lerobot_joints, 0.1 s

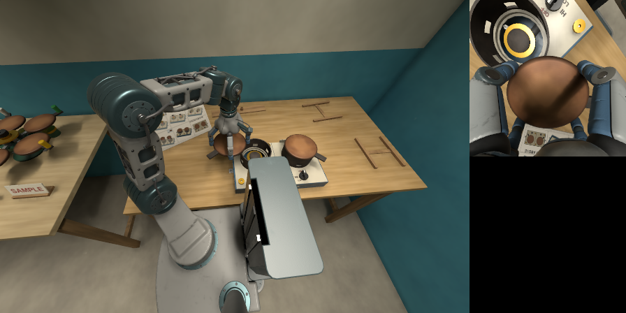R joints 52 85 8 107 0 65 -135, -91 -369 164, 0 0 -100, 100 -3 0, 138, tips 0 -79 158, 79 0 158, 0 79 159, -78 0 159. Torso joints 597. Base. Head -96 55. Camera -67 91 708, -6 -57 -82, -100 10 0
{"j1.pos": 52.3, "j2.pos": 84.5, "j3.pos": 8.0, "j4.pos": 106.8, "j5.pos": -0.2, "j6.pos": 65.5, "j7.pos": -134.8, "grip.pos": 86, "thumb_x.pos": 0.0, "thumb_y.pos": -78.7, "thumb_z.pos": 158.1, "index_x.pos": 79.4, "index_y.pos": 0.0, "index_z.pos": 158.5, "middle_x.pos": 0.0, "middle_y.pos": 78.6, "middle_z.pos": 158.9, "ring_x.pos": -78.0, "ring_y.pos": 0.0, "ring_z.pos": 158.9, "t1.pos": 596.7, "forward.pos": 0.0, "left.pos": 0.0, "turn_left.pos": 0.0, "pan.pos": -95.7, "tilt.pos": 55.0}

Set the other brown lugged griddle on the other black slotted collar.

{"j1.pos": 60.1, "j2.pos": 84.3, "j3.pos": 11.4, "j4.pos": 100.9, "j5.pos": -0.1, "j6.pos": 67.9, "j7.pos": -148.0, "grip.pos": 77, "thumb_x.pos": 0.0, "thumb_y.pos": -52.3, "thumb_z.pos": 159.9, "index_x.pos": 36.3, "index_y.pos": 0.0, "index_z.pos": 158.7, "middle_x.pos": 0.0, "middle_y.pos": 37.5, "middle_z.pos": 159.3, "ring_x.pos": -37.5, "ring_y.pos": 0.0, "ring_z.pos": 159.1, "t1.pos": 596.9, "forward.pos": 0.0, "left.pos": 0.0, "turn_left.pos": 0.0, "pan.pos": -95.7, "tilt.pos": 55.0}
